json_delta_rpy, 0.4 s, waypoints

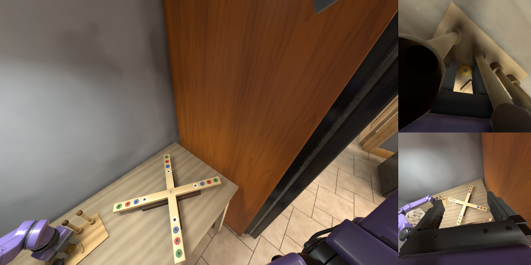R 343 -275 1607, 67 42 -61, 43 -89 -15, 94. L 425 460 822, 0 0 -100, 85 -53 0, 36. Base. Camera 131 -27 1566, 74 -24 -63, -31 -95 0

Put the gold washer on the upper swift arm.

{"right": {"position": {"x": 0.3, "y": 0.5, "z": 0.1}}, "left": {"position": {"x": 0.1, "y": 0.1, "z": 0.9}, "rotation": {"roll": -0.5, "pitch": 0.1, "yaw": 0.0}, "grip": 0.00}}
